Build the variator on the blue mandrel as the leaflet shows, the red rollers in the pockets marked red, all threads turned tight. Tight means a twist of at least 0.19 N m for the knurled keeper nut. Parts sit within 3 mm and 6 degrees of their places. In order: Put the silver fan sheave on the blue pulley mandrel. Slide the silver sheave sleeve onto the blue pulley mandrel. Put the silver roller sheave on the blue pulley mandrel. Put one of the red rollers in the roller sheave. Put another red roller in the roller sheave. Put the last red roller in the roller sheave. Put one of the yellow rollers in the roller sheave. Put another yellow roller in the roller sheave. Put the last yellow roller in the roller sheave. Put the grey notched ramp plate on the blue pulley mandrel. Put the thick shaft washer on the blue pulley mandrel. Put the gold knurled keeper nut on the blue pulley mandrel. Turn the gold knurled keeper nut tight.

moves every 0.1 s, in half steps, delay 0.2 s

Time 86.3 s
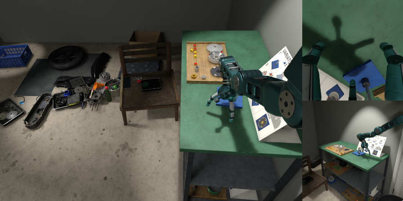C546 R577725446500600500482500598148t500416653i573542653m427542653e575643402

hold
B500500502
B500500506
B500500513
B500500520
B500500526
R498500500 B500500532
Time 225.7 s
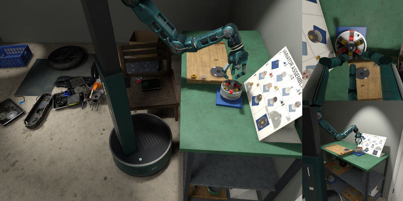C546 R592701482500600500427500569033t500480652i530518653m483510653e522669512

Rt500482505i512507503m484509504
Rt500461506i526515503m464521505
Rt500448501i533519500m452528500
R500500500t500456496i532518497m458524496
Rt500473494
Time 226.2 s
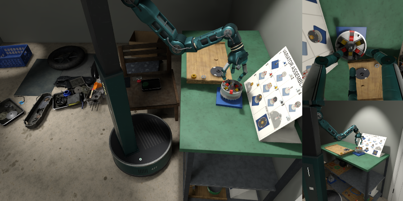C546 R592701482500600500427500569080t500453659i547527656m461523658e521670512

Rt500486496
Rm496502498
R500500500
hold
R499506512t500511500i497498500m504498500
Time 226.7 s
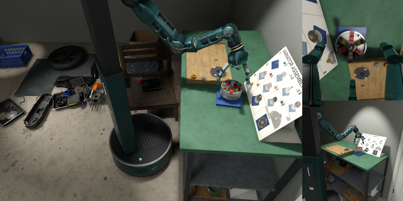C546 R592701482500600500427500569148t500414652i573542653m427542653e521670512

R497518542t500514500i492495500m509495500
R494528572500502500500i490494500m510494500
R492536590t500508499i491495499m509495499
R492538598t500505500i491495500m509495500
R492540598t500505500i491495500m510494500
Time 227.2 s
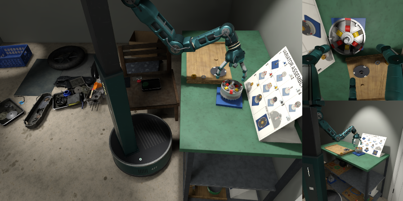C546 R591707495500600500428500569126t500429652i562536653m438536653e518674520

R494540596t500505500i490494500m510494500
R494540594t500506500i490495500m510494500
R492536590t500507500i490494500m510494500
R493530580t500508500i490494500m510494500
R494526564t500508500i490494500m510494499
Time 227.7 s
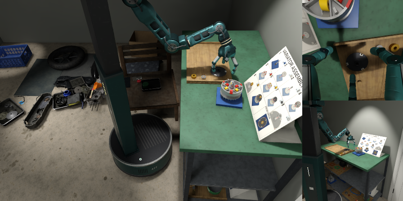C546 R589717521500600500428500569099t500438652i549528653m452528653e513678532

R497518544t500508500i490494495m510494494
R499510524t500508500i490494490m510494489
R499504510t500509500i490494486m511494485
Rt500512495i490494488m510494489
Rt500512491i492495493m504498494
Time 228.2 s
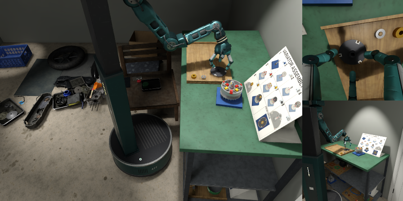C546 R588722532500600500428500569068t500449652i534519646m467519645e511679536

Rt500511487i497498497m503498498
Rt500511488i497498499m503499500
Rt500510494i499499499m501500500
Rt500504502i493496497m506497497
Rt500495504i499500500m501499500
